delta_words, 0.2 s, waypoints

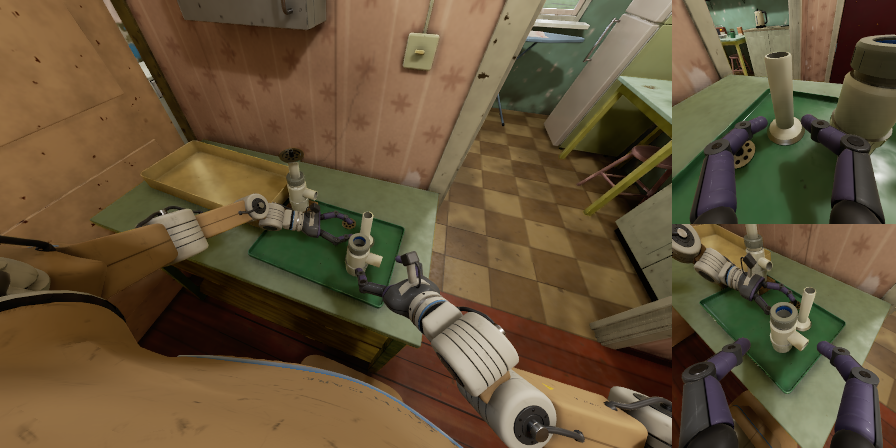R 97 430 238, -27 56 79, 95 0 32, 79, tips 0 -48 146, 0 47 146. L 40 551 437, 96 28 4, 3 4 -100, 39, tips 0 28 146, 0 -27 146. Base. Head 21 50. Camera 625, 0 77 64, 100 0 0

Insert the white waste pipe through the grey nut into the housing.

R up 1 tipaway 0 open 1t500500500i500500500 L right 7 down 2 away 1 tipnear 2 open 1t500500500i500500500 B500499500 E499500
